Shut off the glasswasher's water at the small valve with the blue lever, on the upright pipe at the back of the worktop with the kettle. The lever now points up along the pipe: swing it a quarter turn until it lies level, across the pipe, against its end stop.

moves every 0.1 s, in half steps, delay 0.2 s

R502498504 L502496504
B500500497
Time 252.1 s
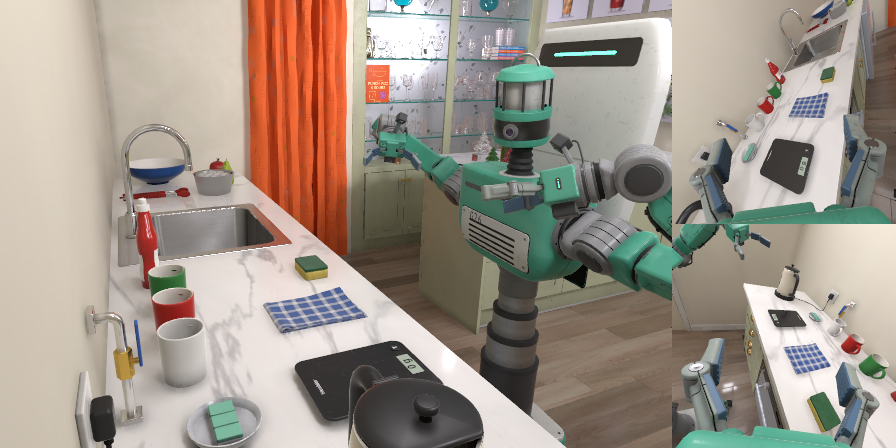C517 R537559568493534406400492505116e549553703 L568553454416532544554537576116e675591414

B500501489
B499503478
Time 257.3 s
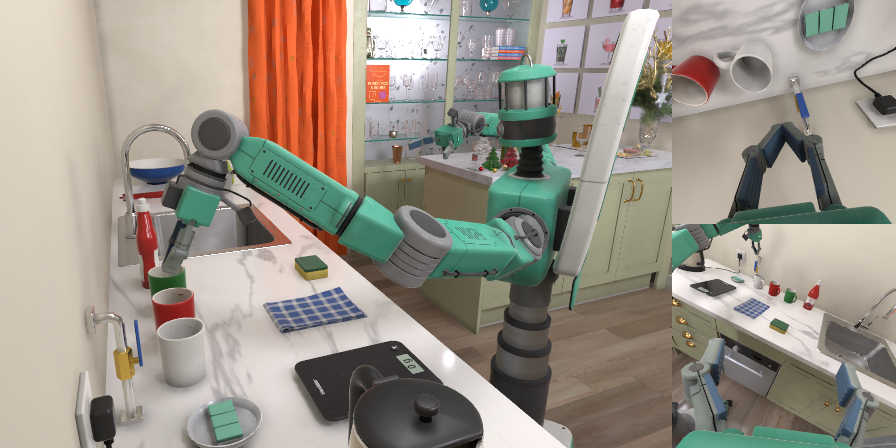C517 R568559623426534442436492576116e675553706 L437573430461591484539500408000e531566434

L463536490
L454550485
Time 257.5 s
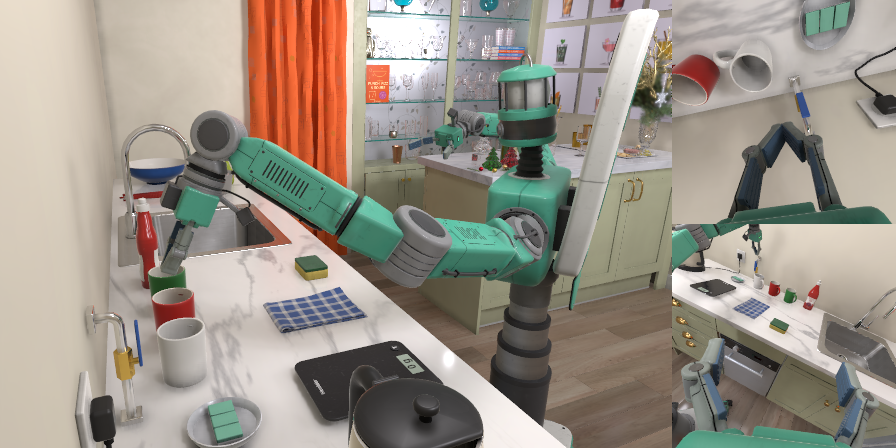C517 R569559623426534442436492576116e675553706 L435575429461591483539500408000e531566435

L459556481
L469552480
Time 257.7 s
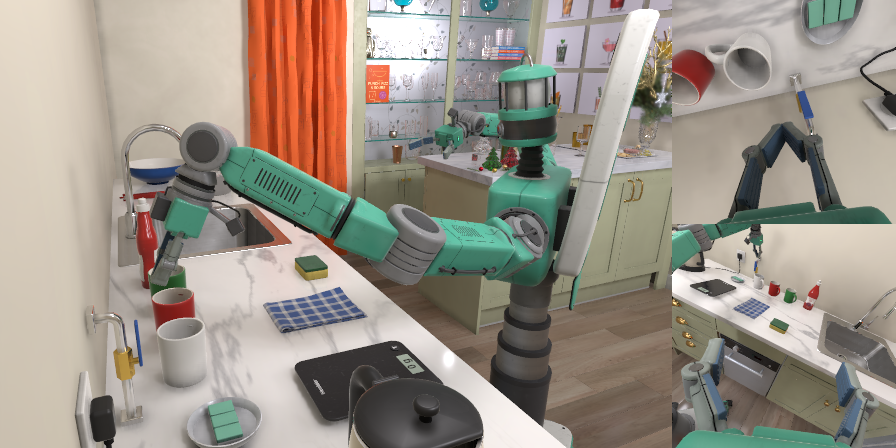C517 R568559623426534442436492576116e675553706 L430581428462591484539500408000e528566438

L482540478
L493524477
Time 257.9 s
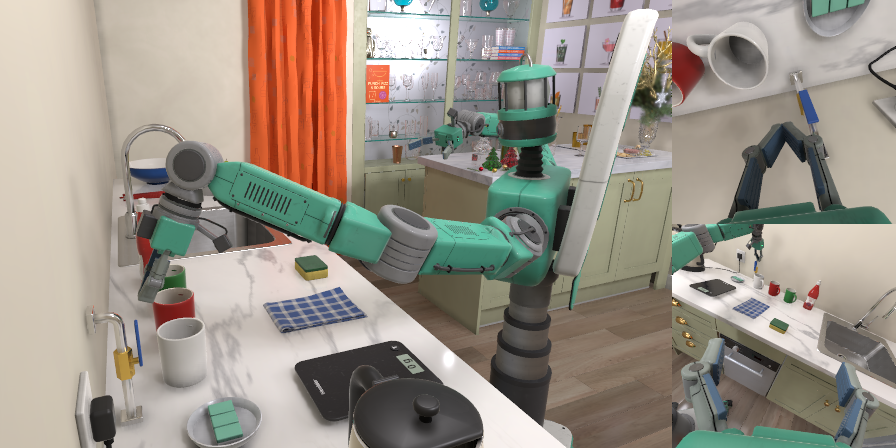C517 R568559623426534442436492576116e675553706 L426587425462591483539500408000e526567440

L504512473
L512502471
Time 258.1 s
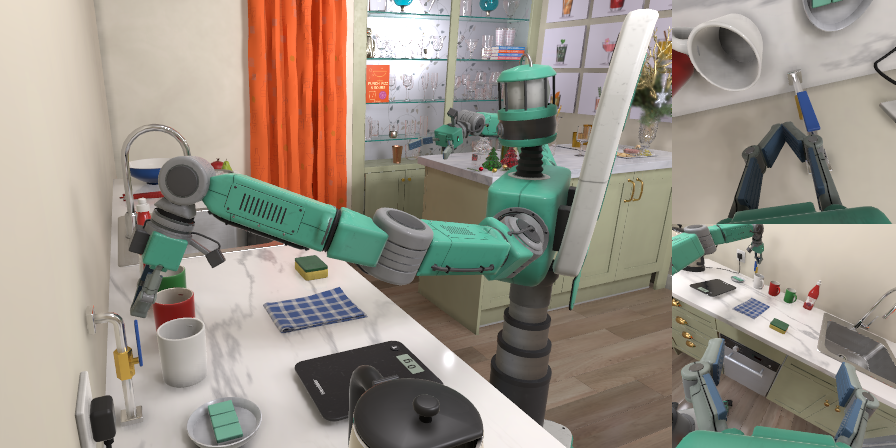C517 R568559623426534442436492576116e675553706 L424590423461591483539500408000e526568440

L518496469
L518502461
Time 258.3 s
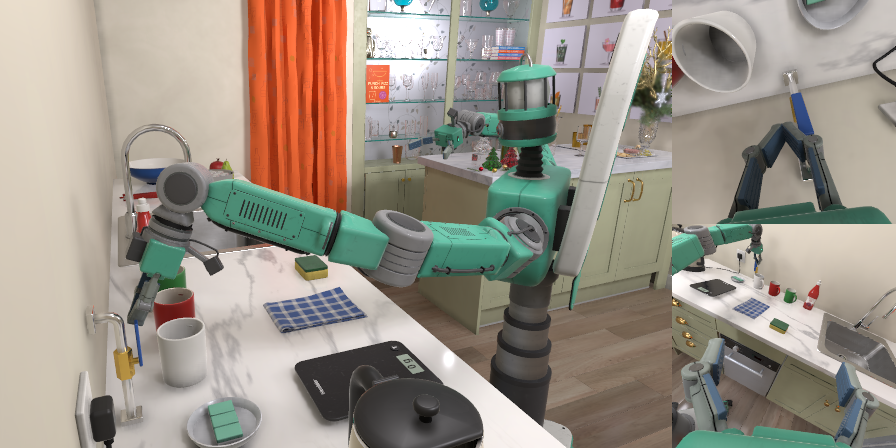C517 R568559623426534442436492576116e675553706 L425591420461591484539500408000e526568439

L520508460
L518514461
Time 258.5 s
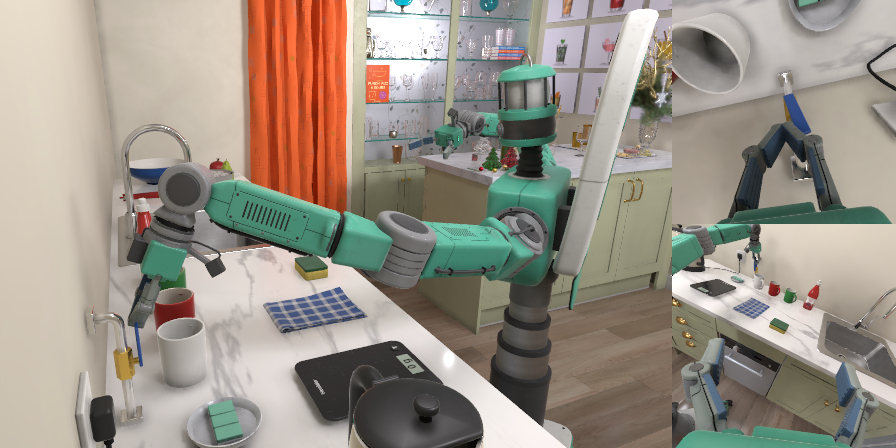C517 R569559624426534441436492576116e675553706 L427591417461591484539500408000e527569438

L517520462
L515524468
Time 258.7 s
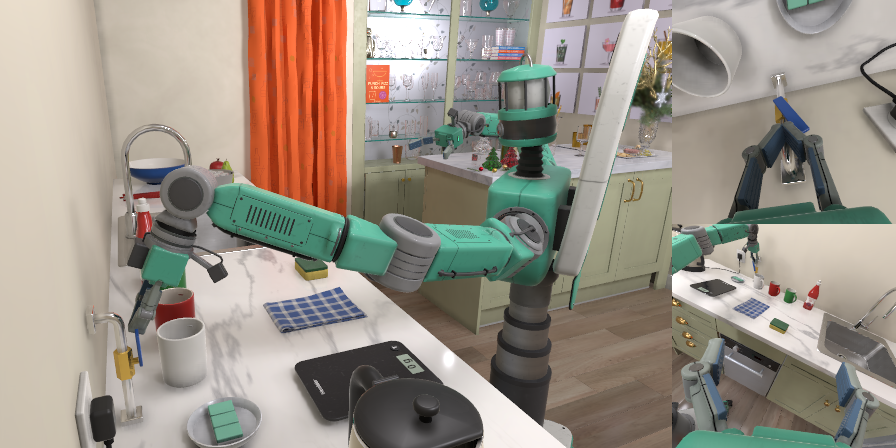C517 R568559624426534441436492576116e675553706 L428592413461590484539500408000e529570436

L512526471
L509530478
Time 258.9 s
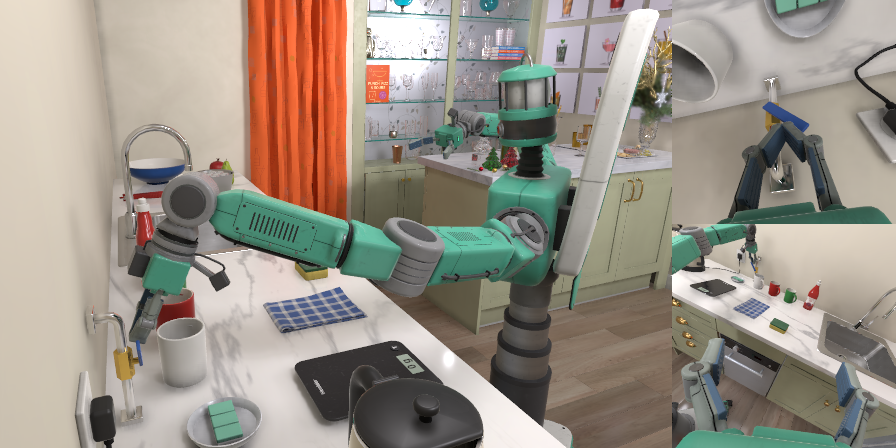C517 R569559624426534441436492576116e675553706 L429594410461590484539500408000e530572434

L506530481
L504528487
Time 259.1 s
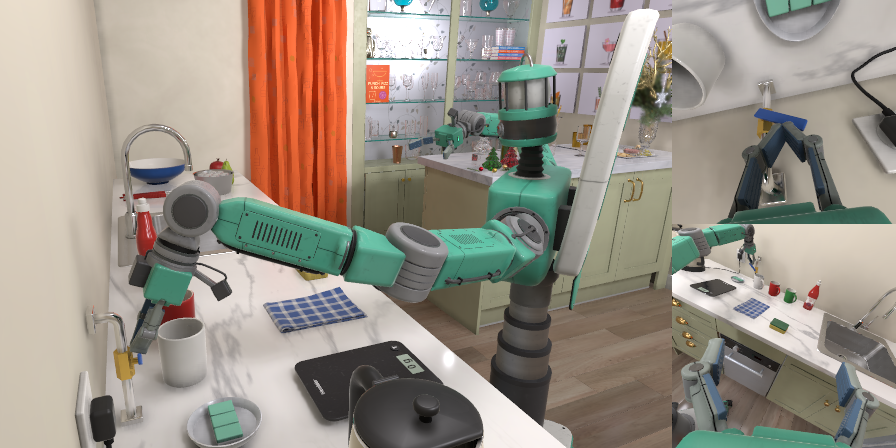C517 R569559623426534441436492576116e675553706 L430597408461590484539500408000e531573433

L503526492
L503524496
